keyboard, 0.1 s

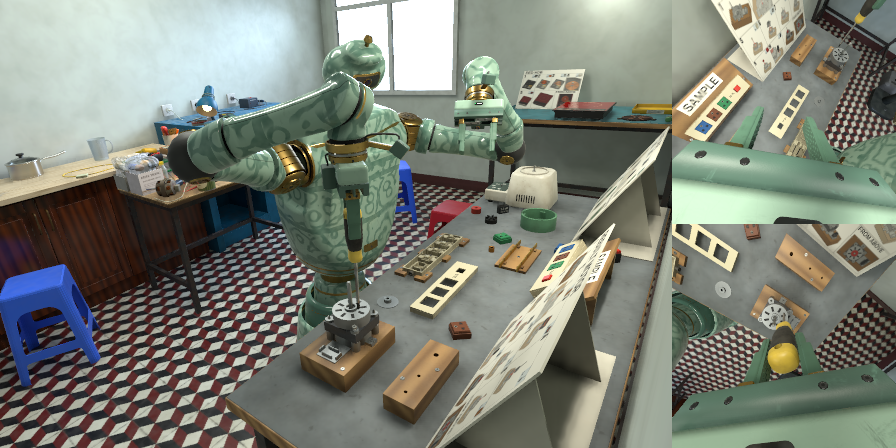R 5 293 670, 0 100 -1, 10 -1 -99, 32. L 313 255 989, -20 75 -63, -95 0 31, 56. Base. Camera 581, -3 39 92, 100 8 0

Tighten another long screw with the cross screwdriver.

R> a3 f2 s3 q10 x10
